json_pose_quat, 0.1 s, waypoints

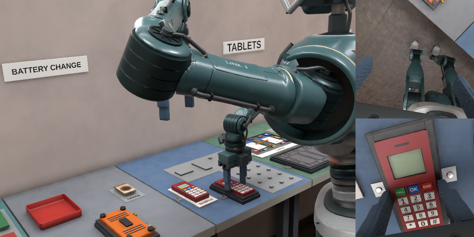R 333 -203 855, 0 0 -100, -44 -90 0, 61. L 327 202 1211, -1 0 -100, 0 -100 0, 110. Base. Camera -45 920 1401, 45 -86 -26, -89 -45 -4
{"right": {"position": [0.333, -0.203, 0.855], "rotation": [0.000, 0.974, -0.225, 0.000], "gripper": 0.061}, "left": {"position": [0.327, 0.202, 1.211], "rotation": [0.002, 1.000, -0.001, -0.003], "gripper": 0.110}, "base": [0.000, 0.000, 0.000]}

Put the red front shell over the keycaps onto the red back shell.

{"right": {"position": [0.333, -0.203, 0.856], "rotation": [-0.005, 0.974, -0.225, -0.003], "gripper": 0.064}, "left": {"position": [0.327, 0.201, 1.211], "rotation": [0.000, 1.000, 0.000, 0.000]}}
